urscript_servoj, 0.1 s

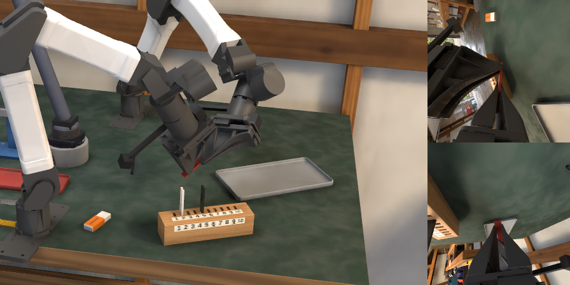R joints 29 -10 127 32 73 -14, 313 -118 83, 31 49 -81, -75 65 11, 12. L joints 37 30 91 25 45 33, 344 -91 97, -11 -81 -58, 28 53 -80, 3. Camera 612 -1382 755, -17 89 -43, 98 21 5
servoj([0.4981, -0.1785, 2.2102, 0.5556, 1.2793, -0.2426]) # right
rq_move(215) # right
servoj([0.6537, 0.5163, 1.5818, 0.4324, 0.7806, 0.5761]) # left
rq_move(245) # left

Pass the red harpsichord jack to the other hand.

servoj([0.4990, -0.1785, 2.2098, 0.5576, 1.2811, -0.2409]) # right
rq_move(153) # right
rq_move(255) # left
